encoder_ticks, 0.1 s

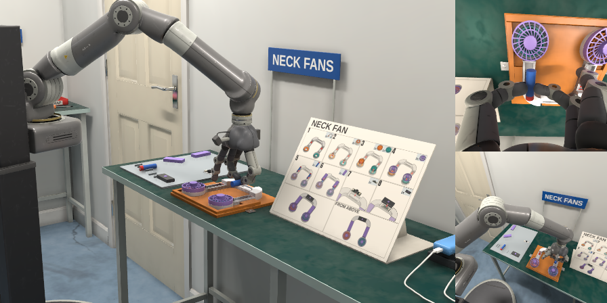R joints 65 50 -1 76 -16 64 -159, 330 -604 872, 0 1 -100, 26 97 1, 10, tips 0 -18 159, 30 95 176, 0 15 160, -30 95 176. Torso joints 740. Camera -985 -1645 1378, 75 62 -24, 64 -77 1
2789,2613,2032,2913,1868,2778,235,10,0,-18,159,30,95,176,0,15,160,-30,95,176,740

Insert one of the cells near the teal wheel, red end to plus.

2790,2619,2033,2909,1869,2769,237,0,0,-9,153,30,95,176,0,-1,152,-30,95,175,740
